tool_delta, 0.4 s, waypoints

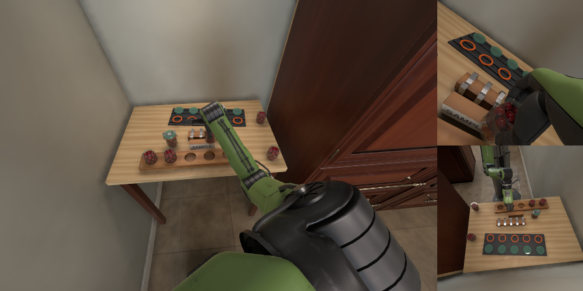R -41 558 546, 0 100 0, -5 0 100, 49, tips 15 14 124, 24 78 125, 6 78 125, -10 43 56. Base. Camera 698, 0 77 64, 100 0 0

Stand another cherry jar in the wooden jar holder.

R580453508501500465485t501515498i499493499m500492498r500500500 B500500500
